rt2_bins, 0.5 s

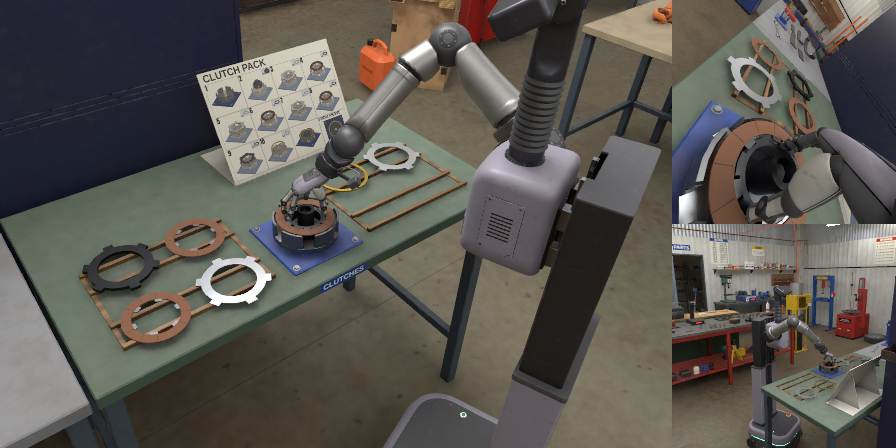R 498 34 75, 0 0 -100, 73 69 0, 73, tips 13 -2 105, 20 83 106, 6 85 106, -8 34 55. Base. Camera -144 945 928, 41 -67 -62, -84 -54 2

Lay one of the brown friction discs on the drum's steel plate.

0 128 128 130 128 128 128 32 128 128 128 128 128 128 128 125 128 128 128 128 128 128 128
